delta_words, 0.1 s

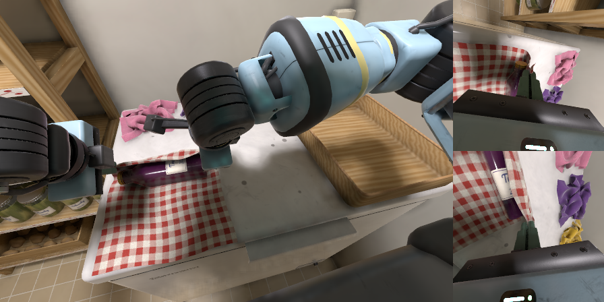R -37 297 276, -12 86 50, -18 -51 84, 2. L -239 300 226, -12 85 51, -18 -52 83, 2. Base. Camera 387, 0 74 67, 100 0 0

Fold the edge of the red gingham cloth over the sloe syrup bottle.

R right 2 down 10 near 11 tipaway 3 cw 1 tipleft 1 open 3 L right 2 down 9 near 10 tipaway 3 tipleft 1 open 3 B500500500
